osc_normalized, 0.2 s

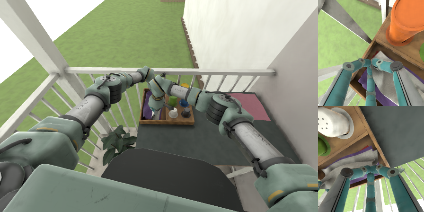R 524 125 98, 8 11 -99, -65 76 4, 0, tips 0 -8 144, 5 2 143, -8 4 144. L 745 158 78, 47 -16 -87, -33 -94 0, 3, tips 0 12 145, 7 -4 145, -7 -4 145. Base. Head 12 52. Camera 98 16 707, 61 12 -79, 20 -98 0

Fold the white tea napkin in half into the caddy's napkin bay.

[-0.009, 0.049, -0.042, 0.000, 0.000, 0.000, 1.00, 0.000, 0.000, 0.000, 0.000, 0.000, 0.000, 0.000, 0.000, 0.000, -0.003, 0.030, -0.021, -0.010, -0.003, -0.004, 1.00, 0.000, 0.000, 0.000, 0.000, 0.000, 0.000, 0.000, 0.000, 0.000, 0.000, 0.000, 0.000, 0.000, 0.000]
